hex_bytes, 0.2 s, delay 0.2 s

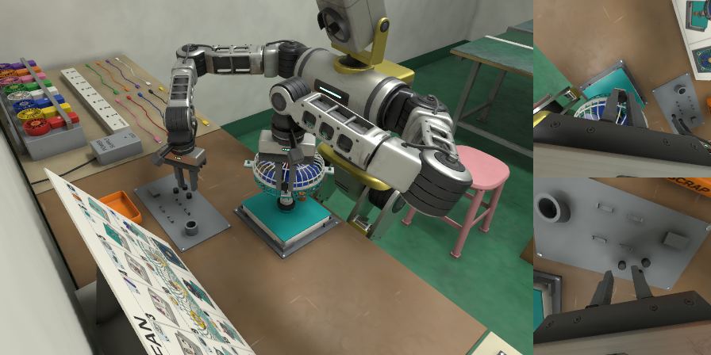R -208 666 814, 1 100 0, -93 0 37, 32. L 51 512 632, 0 100 0, -99 0 11, 15. Base. Camera 718, 1 62 79, 100 -2 0

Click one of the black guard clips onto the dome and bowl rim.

800800800800800800B577E57F381F800800800FFF800800800
